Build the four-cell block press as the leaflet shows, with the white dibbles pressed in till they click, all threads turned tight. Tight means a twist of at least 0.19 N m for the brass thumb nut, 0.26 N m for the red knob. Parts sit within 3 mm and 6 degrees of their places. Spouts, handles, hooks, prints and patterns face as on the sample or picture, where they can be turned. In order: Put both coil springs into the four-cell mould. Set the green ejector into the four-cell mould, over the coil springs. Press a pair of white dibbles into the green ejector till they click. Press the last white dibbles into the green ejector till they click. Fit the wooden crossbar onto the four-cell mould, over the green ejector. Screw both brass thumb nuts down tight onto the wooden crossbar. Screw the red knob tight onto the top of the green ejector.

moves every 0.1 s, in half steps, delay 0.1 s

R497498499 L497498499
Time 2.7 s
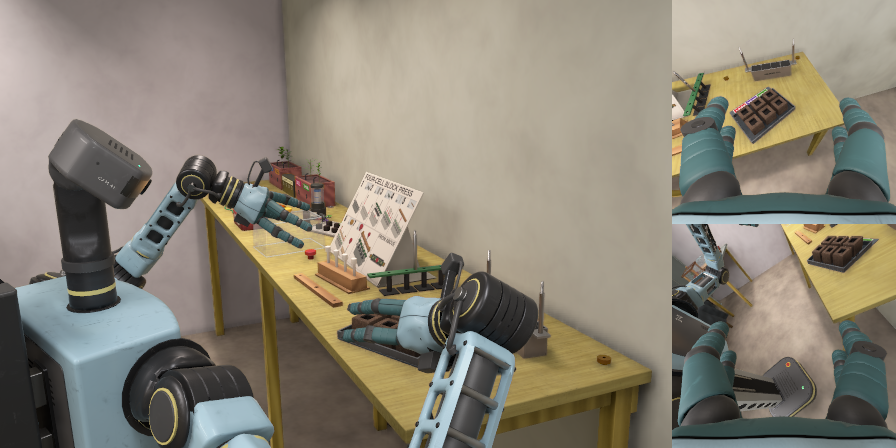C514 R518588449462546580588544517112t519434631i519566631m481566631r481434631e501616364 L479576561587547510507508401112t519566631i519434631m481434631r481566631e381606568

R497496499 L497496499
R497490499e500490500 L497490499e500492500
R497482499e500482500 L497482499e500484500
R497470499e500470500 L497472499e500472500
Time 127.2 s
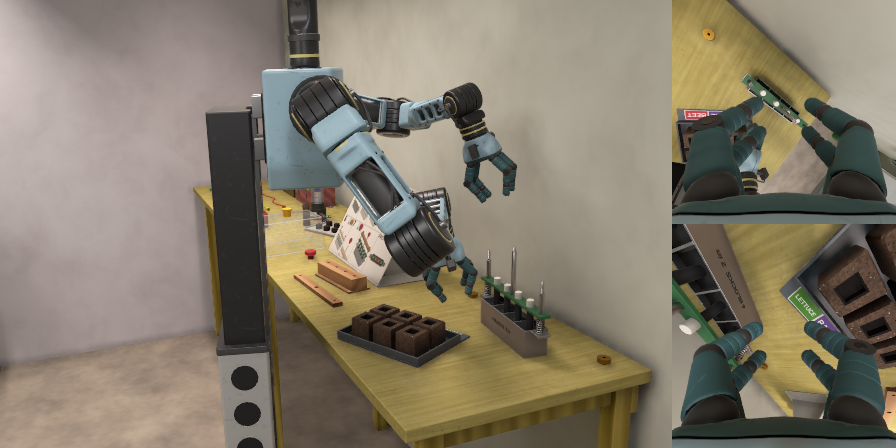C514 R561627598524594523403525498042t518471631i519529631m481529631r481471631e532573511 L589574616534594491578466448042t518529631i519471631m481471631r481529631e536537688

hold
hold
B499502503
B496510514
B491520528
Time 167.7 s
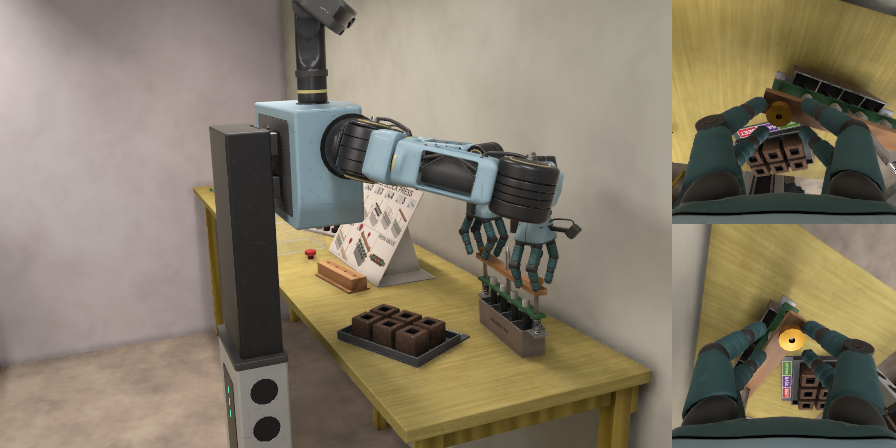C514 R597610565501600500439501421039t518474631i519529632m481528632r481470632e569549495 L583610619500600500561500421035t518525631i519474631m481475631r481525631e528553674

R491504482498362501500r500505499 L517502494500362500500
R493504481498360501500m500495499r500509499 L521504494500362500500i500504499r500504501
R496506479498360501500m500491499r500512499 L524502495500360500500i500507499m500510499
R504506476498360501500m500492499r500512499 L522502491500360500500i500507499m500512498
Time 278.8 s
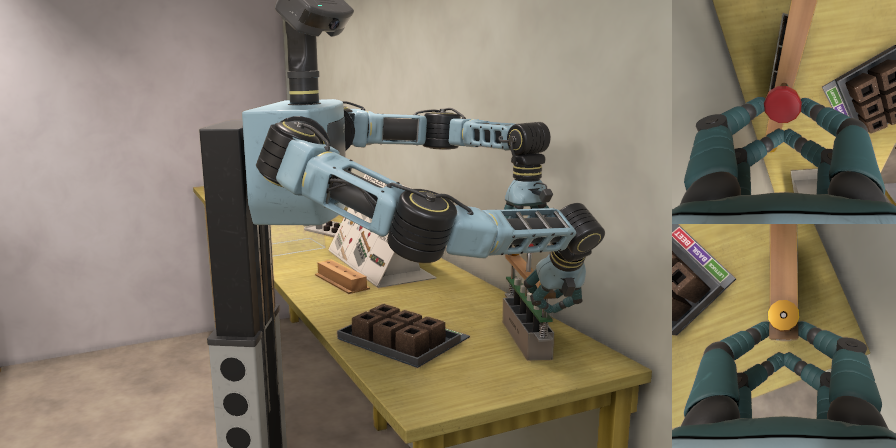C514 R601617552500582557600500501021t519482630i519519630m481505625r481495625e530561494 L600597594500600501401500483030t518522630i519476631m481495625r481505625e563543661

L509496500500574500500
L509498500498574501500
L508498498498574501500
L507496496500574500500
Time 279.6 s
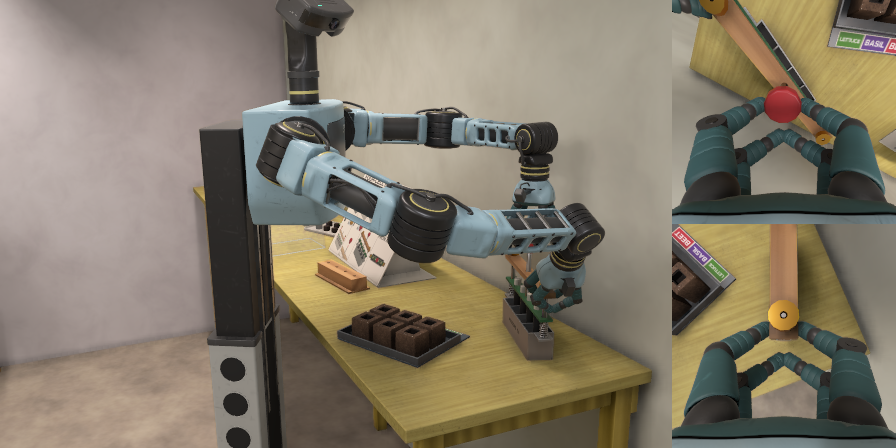C514 R601617552500582557600500501021t519482630i519519630m481505625r481495625e530561494 L604597593500600500423500564030t518522630i519476631m481495625r481505625e563542658

hold
hold
hold
hold
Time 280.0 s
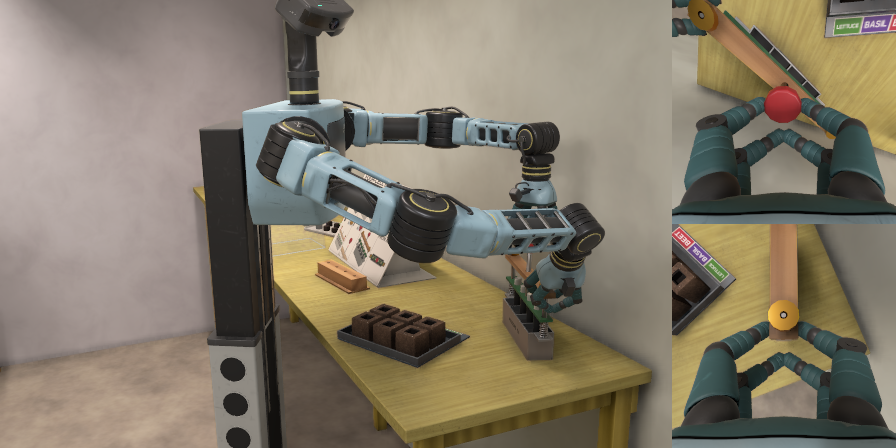C514 R601617552500582557600500501021t519482630i519519630m481505625r481495625e530561494 L604597592500600500432500574030t518522630i519476631m481495625r481505625e564542657

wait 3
L496496500
hold
hold
L496496502
hold
hold
Lt500482493i499530486m500515491r500486491
L496496502499502503500t500498499i500503499m500501499r500499499
Lt500502500i500498500m500498500r500502500
L496496502500498500500t500503500i500496500m500496500r500503500
L495496503500476500500t500508500i500492500m500486503r500514503
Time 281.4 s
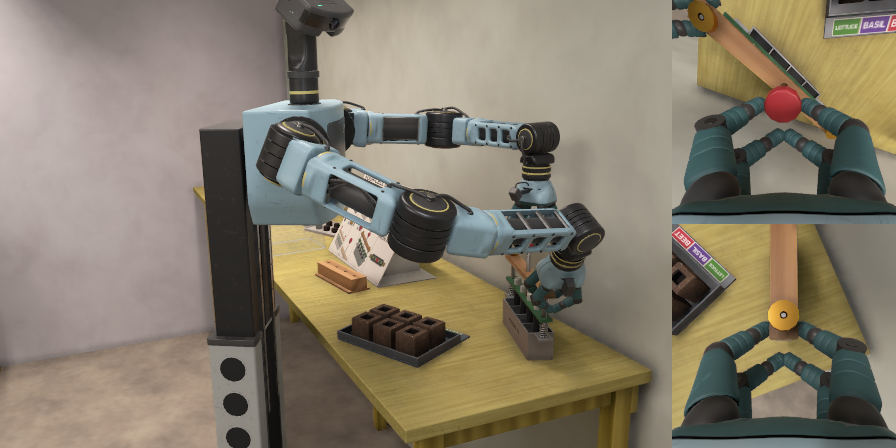C514 R601617552500582557600500501021t519482630i519519630m481505625r481495625e530561494 L604597592500600500433500574034t518524630i519474631m481494625r481507625e563542658

L492498506500450500500t500510500i500492500m500482504r500518504
L487500509500418500500t500506501i500497500m500482505r500518505
L483500511500394500500t500501500i500501500m500487503r500513503
L479500508500378500500t500498500i500502500m500492502r500508502
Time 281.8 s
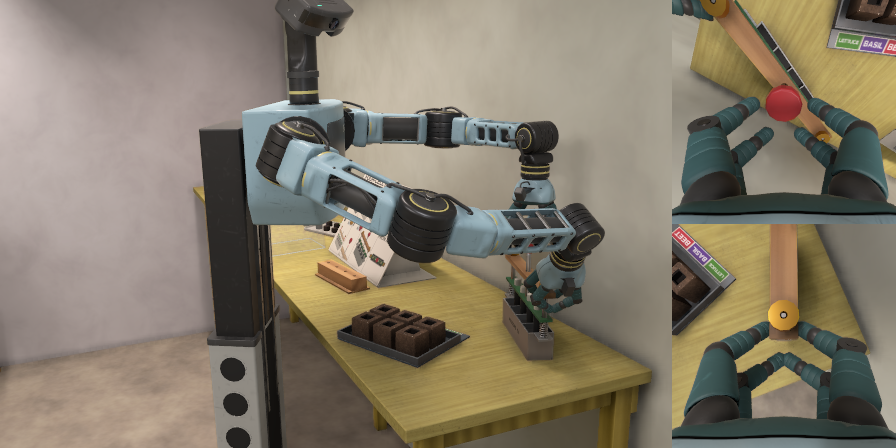C514 R601618552500582557600500501021t519482630i519519630m481505625r481495625e530561494 L603596593500600500417500555049t518533631i519467631m481478629r481522629e563542659

L476500505500372500500m500495501r500505501
L476500501500370500500
L476500496500370500500
L478498491500370500500
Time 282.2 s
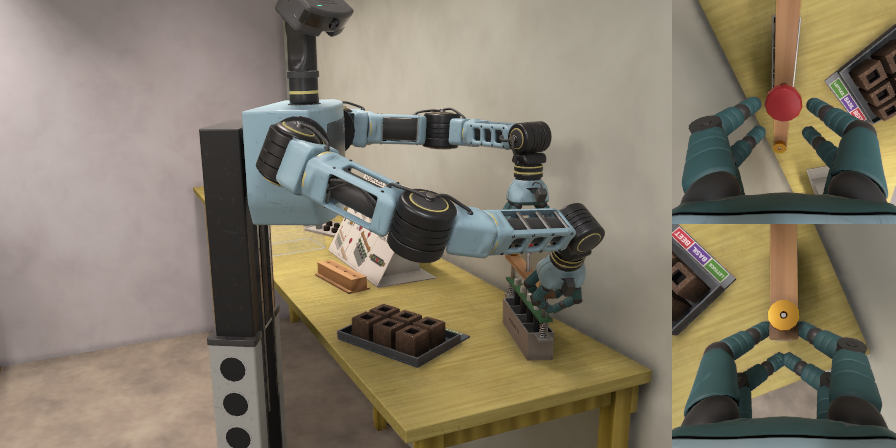C514 R601617552500582557600500501021t519482630i519519630m481505625r481495625e530561494 L600596594500600500401500484046t518531631i519468631m481470631r481530631e563543661

L481498489500370500500m500499500
L484498486500370500500
L487500484500370500500
L490500480500370500500
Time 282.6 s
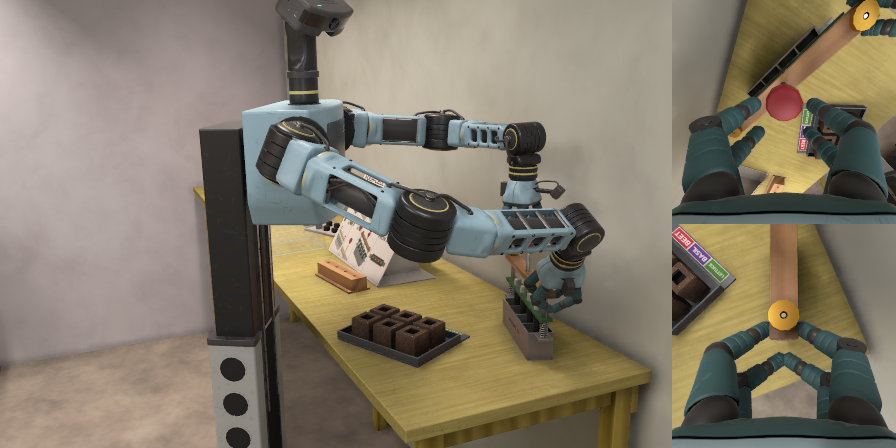C514 R601617552500582557600500501021t519482630i519519630m481505625r481495625e530561494 L597596592500600500441500419046t518531631i519469631m481469631r481531631e563544661

L495500480500370500500
Rt500530486i501454463 L497498481500372500500
Ri501454463 L500498482500374500500e504500476
Ri501454463 L504498485500390500500e504494478
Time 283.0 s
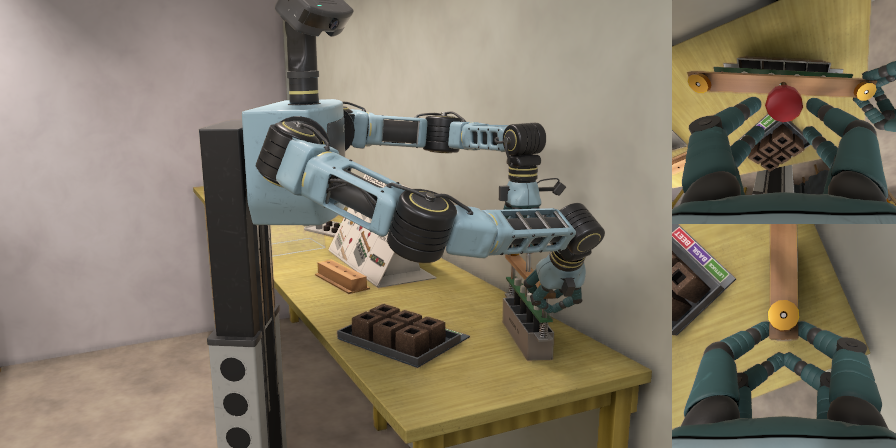C514 R601617552500582557600500501021t519481630i519519630m481505625r481495625e530561494 L596597588500600500514500401046t518531631i519469631m481469631r481531631e563545658

Ri501454463e504494503 L504498489500412500500e504498482
Ri501455463 L502500495500446500500
Ri501454463 L499498498500474500500
Ri501455463
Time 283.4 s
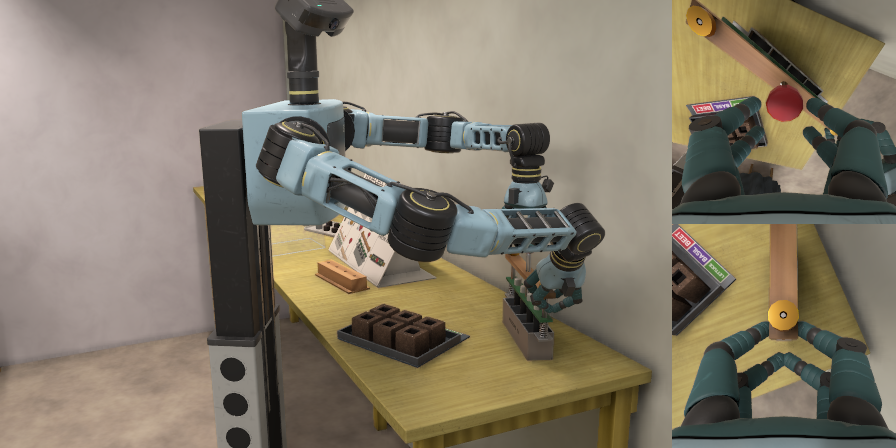C514 R601617552500582557600500501021t519481630i519518630m481505625r481495625e530561494 L597596586499600500565500424046t518531631i519469631m481469631r481531631e564545655

Ri501455463 L498498501
Ri501455463
Ri501455463
Ri501455463 Lt500490500i500510500m500505500r500495500
Ri501455463 L496500500499500498500
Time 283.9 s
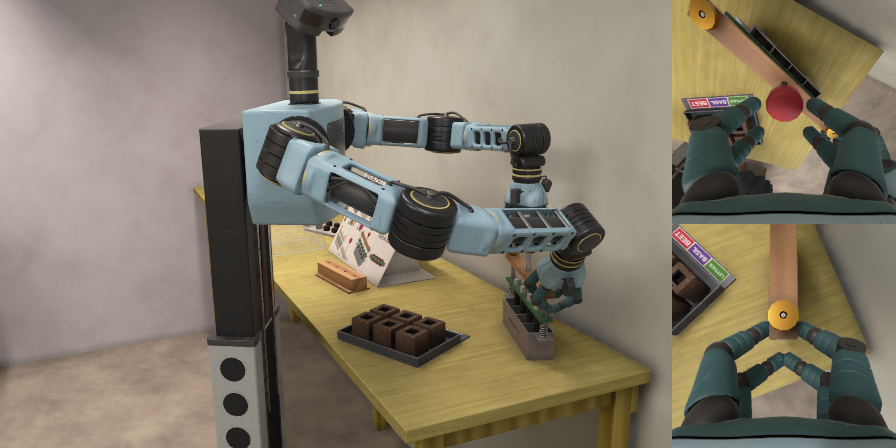C514 R601617552499582557600500501021t519481630i519518630m481505625r481495625e530560494 L597596586499600500567500426042t518529631i519470631m481470631r481530631e564545655

Ri501455463 Lt500496500i500505500m500505500
Ri501455463 Lt500502500i500499500m500505500r500495500
Ri501455463 Li500500499m500505500
Ri502455463 L498498501m500505500r500496500
